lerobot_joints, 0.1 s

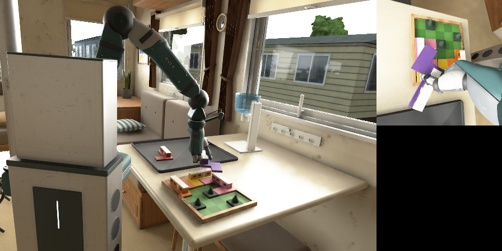R joints 68 7 129 44 119, 221 -346 86, 60 -8 -80, -79 10 -60, 0, tips 60 44 114, 21 42 117, 5 43 114. Torso joints 474. Base. Camera -710 -370 449, 97 8 -25, 10 -99 7
{"j1.pos": 68.4, "j2.pos": 6.8, "j3.pos": 129.1, "j4.pos": 44.0, "j5.pos": 119.0, "grip.pos": 0, "thumb_x.pos": 60.2, "thumb_y.pos": 44.3, "thumb_z.pos": 114.2, "index_x.pos": 21.0, "index_y.pos": 41.8, "index_z.pos": 116.6, "middle_x.pos": 5.3, "middle_y.pos": 43.0, "middle_z.pos": 114.0, "t1.pos": 473.9, "forward.pos": 0.0, "left.pos": 0.0, "turn_left.pos": 0.0}

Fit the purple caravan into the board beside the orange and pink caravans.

{"j1.pos": 71.6, "j2.pos": 4.8, "j3.pos": 131.6, "j4.pos": 43.4, "j5.pos": 134.3, "grip.pos": 0, "thumb_x.pos": 55.6, "thumb_y.pos": 47.9, "thumb_z.pos": 114.8, "index_x.pos": 20.8, "index_y.pos": 41.1, "index_z.pos": 116.1, "middle_x.pos": 5.3, "middle_y.pos": 43.0, "middle_z.pos": 114.1, "t1.pos": 473.9, "forward.pos": 0.2, "left.pos": 0.0, "turn_left.pos": 0.0}
